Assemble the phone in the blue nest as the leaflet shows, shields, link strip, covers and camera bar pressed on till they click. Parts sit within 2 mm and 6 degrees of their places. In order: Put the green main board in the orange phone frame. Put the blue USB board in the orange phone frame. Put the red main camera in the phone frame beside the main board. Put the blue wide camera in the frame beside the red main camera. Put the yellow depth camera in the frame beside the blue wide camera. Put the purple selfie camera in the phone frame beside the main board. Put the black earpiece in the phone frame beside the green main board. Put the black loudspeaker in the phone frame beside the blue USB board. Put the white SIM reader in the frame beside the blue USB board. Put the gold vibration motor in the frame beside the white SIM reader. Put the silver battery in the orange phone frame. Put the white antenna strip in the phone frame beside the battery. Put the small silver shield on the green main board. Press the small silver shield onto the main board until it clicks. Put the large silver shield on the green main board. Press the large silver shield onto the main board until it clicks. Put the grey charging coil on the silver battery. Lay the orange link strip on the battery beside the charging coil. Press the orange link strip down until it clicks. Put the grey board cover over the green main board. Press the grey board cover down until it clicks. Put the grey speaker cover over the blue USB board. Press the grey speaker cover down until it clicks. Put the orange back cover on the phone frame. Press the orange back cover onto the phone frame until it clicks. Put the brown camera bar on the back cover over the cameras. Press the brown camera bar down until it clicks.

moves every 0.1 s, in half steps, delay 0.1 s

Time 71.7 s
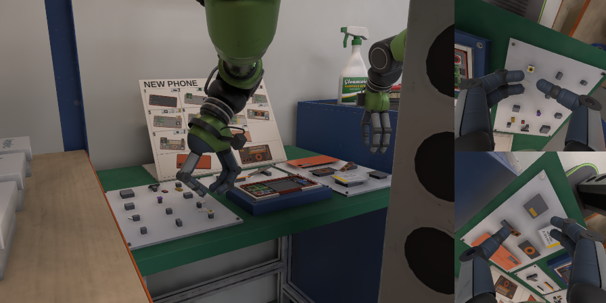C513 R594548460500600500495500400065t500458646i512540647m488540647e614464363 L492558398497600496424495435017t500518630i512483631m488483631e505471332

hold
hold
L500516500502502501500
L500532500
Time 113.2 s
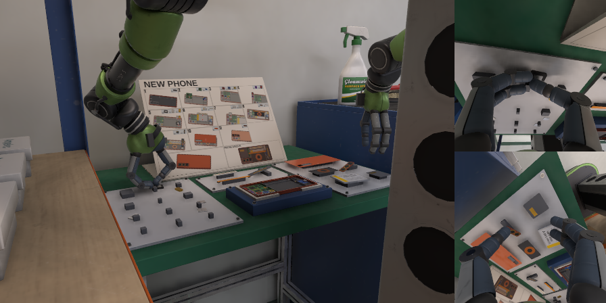C513 R594548460500600500495500400065t500458646i512540647m488540647e614464363 L455568439512599491585494552000t500508629i512494631m488487631e481465381

L501478498t500498499i500501499m500505498
L500472500m500505499
L500466500
L500468500
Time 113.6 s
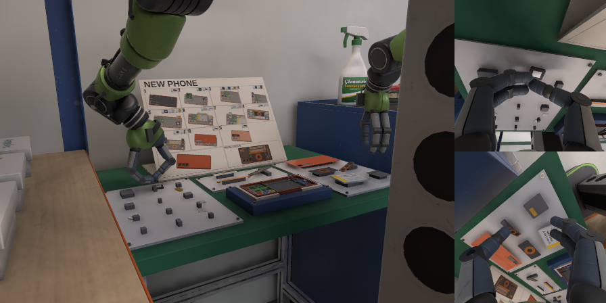C513 R594548460500600500495500400065t500458646i512540647m488540647e614464363 L455564439512599492585494552000t500506628i512495629m488492630e482467379

L500472500
L500480500i500501500
hold
hold
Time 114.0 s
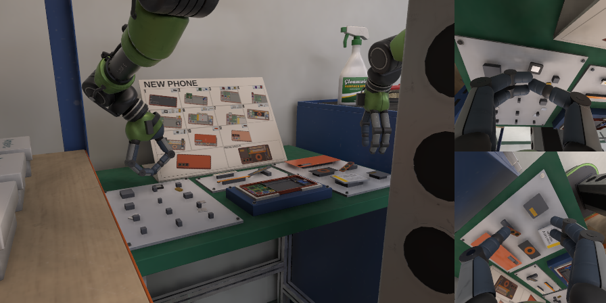C513 R594548460500600500495500400065t500458646i512540647m488540647e614464363 L455560439512599492585494553000t500506628i512495629m488493630e484468377

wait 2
Lt500504501i500496501m500497501
Lt500511501i500489501m500490501
Lt500516501i500484501m500486501
hold
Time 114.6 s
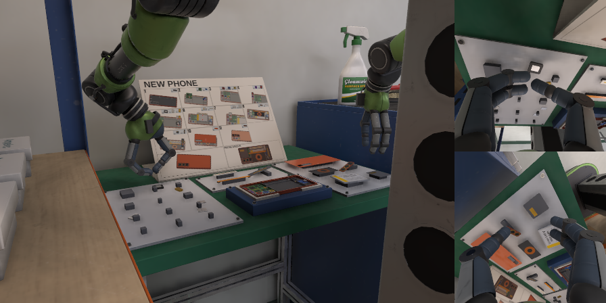C513 R594548460500600500495500400065t500458646i512540647m488540647e614464363 L455560439512599491585494552007t500512629i512489630m488487631e484468377

hold
Lt500503500i500496500
hold
hold
hold
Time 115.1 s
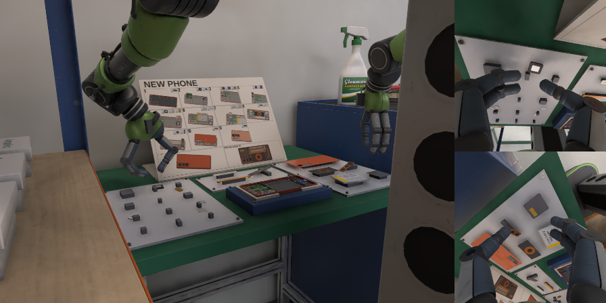C513 R594548460500600500495500400065t500458646i512540647m488540647e614464363 L455560439512599491585494552027t500523629i512478631m488478631e484468377

L502510488498500516500t500499500i500501500m500501500
L505520481498500533500t500496499i500503499m500504499
L508528473495502547500t500499499i500501499m500502499
L508528473496502550500t500496498i500504499m500504498
L505526481497502537500t500501501i500500501m500499500
